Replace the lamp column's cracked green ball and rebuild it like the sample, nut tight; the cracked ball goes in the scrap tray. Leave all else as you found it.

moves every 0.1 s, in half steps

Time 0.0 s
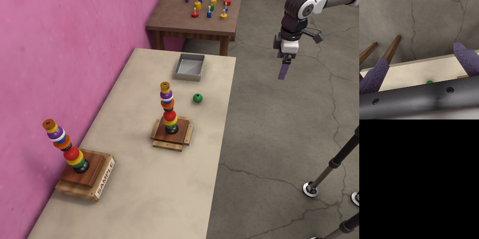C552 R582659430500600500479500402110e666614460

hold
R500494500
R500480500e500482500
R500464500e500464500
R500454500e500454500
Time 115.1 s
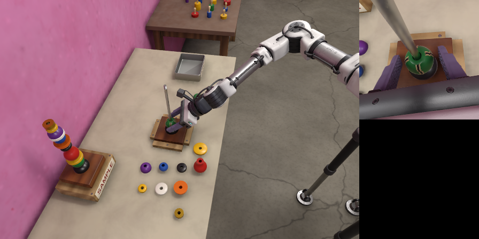C552 R476704405424565504505500600062e595638446

hold
hold
hold
hold
hold
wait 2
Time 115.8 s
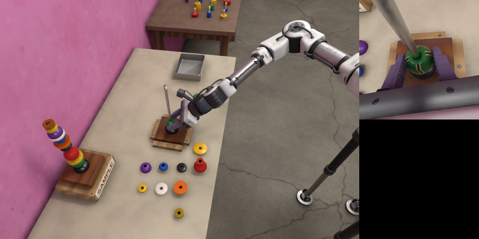C552 R476704405424565504505500600044e595638446

R500480500
R500458500
R500432500
R500414500e506442501
R500402500
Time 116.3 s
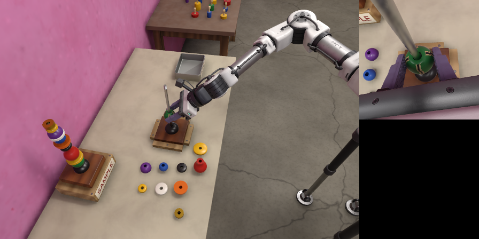C552 R476689405424565504505500600044e596629447

R500400500
R500398500
R500400500
R500400500
R498398499
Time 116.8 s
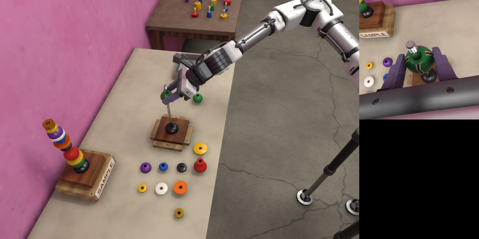C552 R476662405424565504506500600044e599611445

R498400499e511462496
R500408500e508484502
R500430500e506488501
R500452504e506484496
R503472517
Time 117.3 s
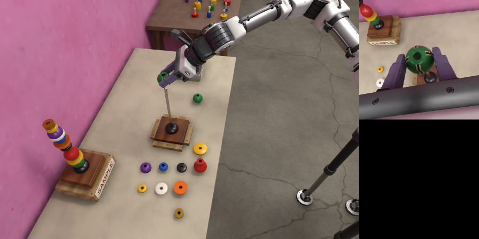C552 R476643406424565504506500600044e601604444

R510490538500504500500
R516506566499506497500
R520516586500508496500e539510517
R525524599498510495500e545510518
R527528604498510495500
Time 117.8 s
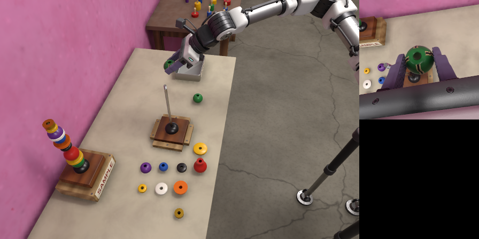C552 R481646425427568508512501599044e609606447

R528532605498510495500
R527534604500510496500e537524516
R527538603500510496500e534518512
R527538603499510493500
R527542603499512493500
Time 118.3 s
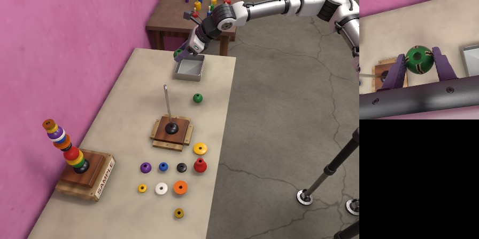C552 R489656452431571514521501598044e619612451

R524544601498512495500
R525546599500510496500e516528508
R526548597500510496500e513526506
R526552597500510496500e508530506
R526556597498510495500e502532505
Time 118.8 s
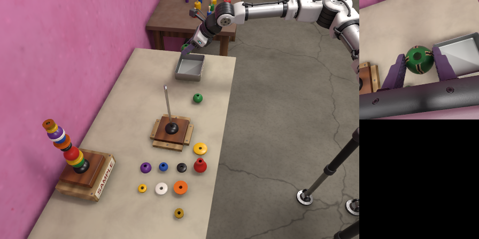C552 R495669478436575519529501596044e622620453

R526560593498510495500
R524564588500510496500
R522572582500510496500
R520578577498512495500e482540500
R516582562499512493500e482536500
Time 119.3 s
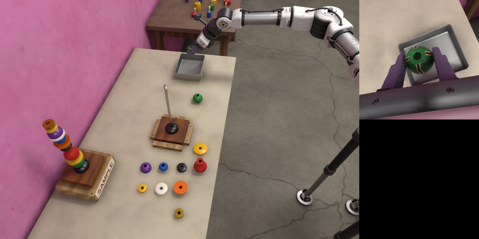C552 R502687499442578524538501592044e621631454

R512580544501510494500e479534497
R507564526
R505546516501504498500
R502522505
R499504502
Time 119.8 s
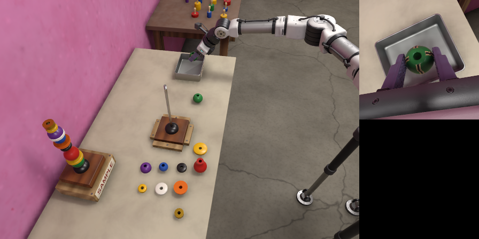C552 R503700504445579526542499591044e617638453

hold
hold
R495500484
R492504471
R492518471
R495534484
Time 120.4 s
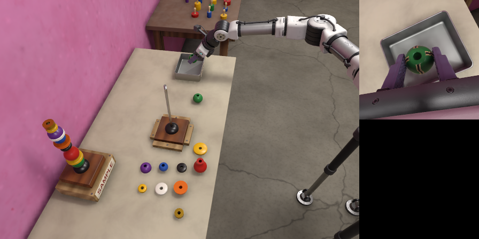C552 R502701500445579526542499591044e617638453

R495552491
R499560497
R501550498e493522496
R502536501
R500522500
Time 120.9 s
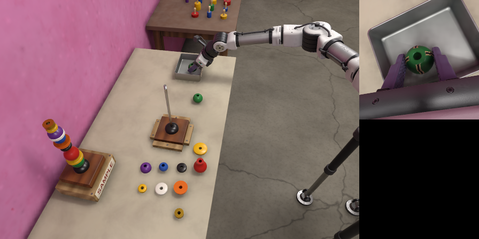C552 R501713499445579526542499591044e616644452

R500518500
hold
hold
hold
R500500500498500499514
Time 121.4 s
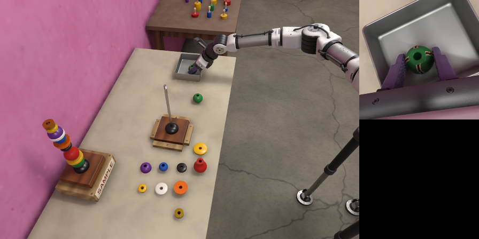C552 R501715499445579526542499591044e615645452

hold
R500500500500500500500
hold
hold
hold
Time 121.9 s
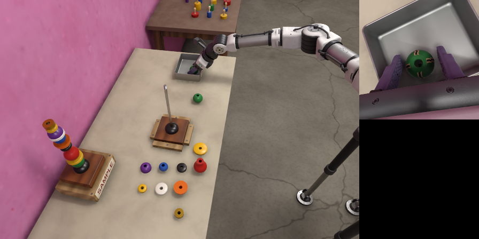C552 R501715499445579526542499591058e615645452

R500500500500500500504
hold
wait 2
R503482499
R506462496
R511444496
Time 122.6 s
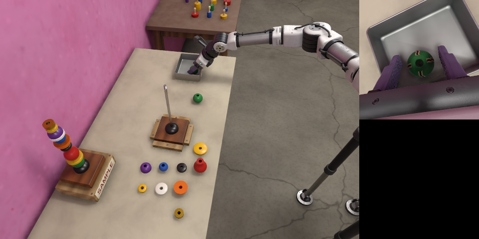C552 R502712499445579526542499591062e617644453

R512442495e523464507
R510452489499500502500e522466506
R512466479501500503500
R517478457502498505500
R523486435504498506500
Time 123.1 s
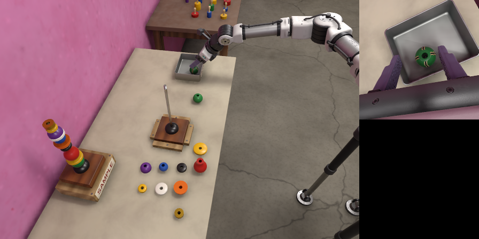C552 R505701494443578526542500591062e624636454

R528492416503498508500
R531500406504498511500
R529506401504496511500
R527510400504496511500
R525514399504498511500
